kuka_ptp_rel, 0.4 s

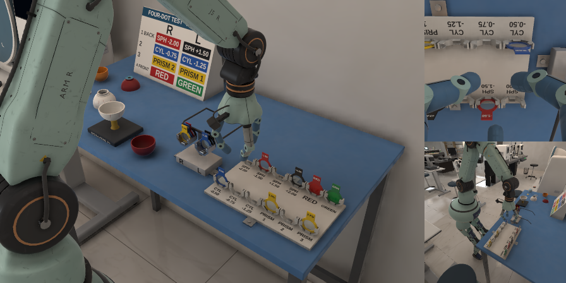R joints 17 17 110 4 46 -70, 418 -132 118, 0 0 -100, 64 77 0, 54, tips 0 -25 146, 22 13 146, -47 27 147. Torso joints 270. Base. Camera -292 -488 688, 70 42 -57, 50 -86 -2

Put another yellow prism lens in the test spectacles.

PTP_REL {A1 10.00, A2 4.21, A3 -1.05, A4 2.44, A5 -2.02, A6 -11.59}
